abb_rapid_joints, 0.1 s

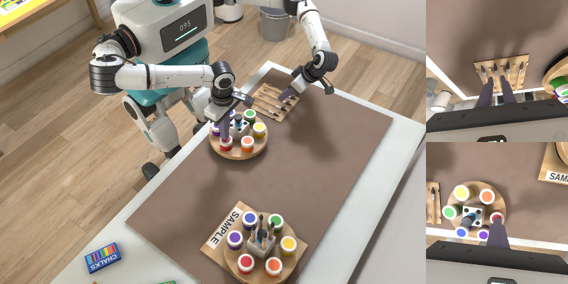R joints 119 29 -117 98 -66 76 -128, 459 -133 876, -1 0 -100, 14 -99 0, 0. L joints 92 29 -99 67 -64 104 -133, 450 192 813, -50 -7 -87, 14 -99 0, 22. Torso joints 245. Base. Camera 1003 -636 1790, -47 39 -79, 70 72 -6
T_ROB_R: MoveAbsJ [119.4,29.1,-116.8,98.3,-65.6,76.5,-128.2], vmax, fine, tool0;
T_ROB_R: g_MoveTo 0.0;
T_ROB_L: MoveAbsJ [91.7,29.4,-99.4,67.4,-63.8,103.7,-132.8], vmax, fine, tool0;
T_ROB_L: g_MoveTo 21.5;
Set_torso [245.1];
Set_base [0.0,0.0,0.0];

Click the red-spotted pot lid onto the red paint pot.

T_ROB_R: MoveAbsJ [119.2,28.9,-116.9,97.8,-66.1,76.4,-128.3], vmax, fine, tool0;
T_ROB_R: g_MoveTo 0.3;
T_ROB_L: MoveAbsJ [91.6,29.3,-99.4,67.3,-63.8,103.7,-132.9], vmax, fine, tool0;
